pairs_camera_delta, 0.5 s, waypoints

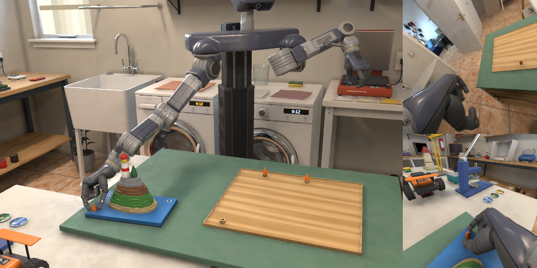R -346 234 1268, 7 96 -27, -99 3 -12, 7, tips 16 32 124, 16 64 125, 6 45 64, -11 42 57, -22 42 52. L 606 -184 1554, 2 94 33, -26 -31 91, 22, tips 17 -21 107, 17 -72 108, 7 -44 74, -10 -40 66, -22 -39 59. Base. Camera 657, -3 -94 -33

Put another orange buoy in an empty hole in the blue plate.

R: position x=+0 y=-22 z=-7 rotation rx=+0.1 ry=+0.5 rz=+0.1 grip=+11 thumb thumb_x=-1 thumb_y=-9 thumb_z=+0 index index_x=+0 index_y=+5 index_z=+0 middle middle_x=+0 middle_y=-2 middle_z=+9 ring ring_x=+1 ring_y=-3 ring_z=+7 little little_x=+1 little_y=-2 little_z=+5 | L: position x=+0 y=+0 z=+0 grip=+1 middle middle_x=+0 middle_y=+0 middle_z=+0 ring ring_x=+0 ring_y=+0 ring_z=+0 little little_x=+1 little_y=+0 little_z=-1 | base forward=+0 left=+0 turn_left=+0.0
